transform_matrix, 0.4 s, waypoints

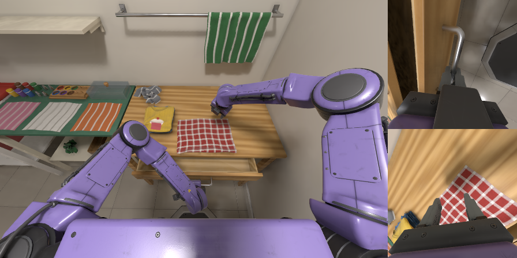R 636 -135 930, 39 -1 -92, -60 -76 -25, 55. L 298 -7 726, 48 0 -88, -88 0 -48, 12. Base. Head 0 54. Camera 123 0 1492, 58 0 -81, 0 -100 0
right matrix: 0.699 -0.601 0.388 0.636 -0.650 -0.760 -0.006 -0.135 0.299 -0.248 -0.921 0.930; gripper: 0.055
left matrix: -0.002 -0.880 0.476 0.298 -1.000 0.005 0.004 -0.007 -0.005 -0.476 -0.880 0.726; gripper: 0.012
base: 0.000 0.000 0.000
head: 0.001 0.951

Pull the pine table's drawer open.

right matrix: 0.699 -0.601 0.389 0.636 -0.650 -0.760 -0.006 -0.135 0.299 -0.248 -0.921 0.930
left matrix: -0.002 -0.956 0.292 0.212 -1.000 0.002 -0.002 -0.007 0.001 -0.292 -0.956 0.726; gripper: 0.009
head: 0.003 0.950
